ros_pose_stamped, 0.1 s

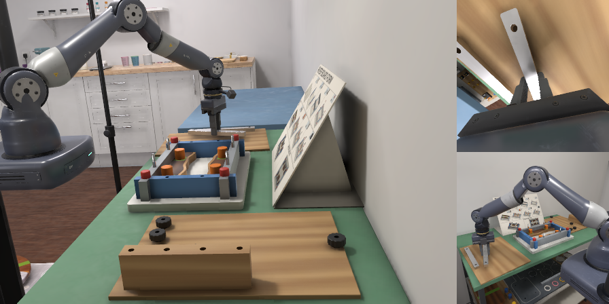R 517 396 32, 0 0 -100, -29 -96 0, 23. Base. Camera 723 -1046 379, -11 95 -28, 99 9 -7
pose: {position: {x: 0.5171, y: 0.3963, z: 0.0318}, orientation: {x: 0.989, y: -0.147, z: 0.000, w: 0.000}}
gripper: {position: 0.0233}
base: {forward: 0.0000, left: 0.0000, turn_left: 0.000}

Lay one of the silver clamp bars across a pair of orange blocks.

pose: {position: {x: 0.5177, y: 0.3720, z: 0.0586}, orientation: {x: 0.990, y: -0.141, z: 0.000, w: 0.000}}
gripper: {position: 0.0004}
base: {forward: 0.0001, left: 0.0002, turn_left: 0.000}
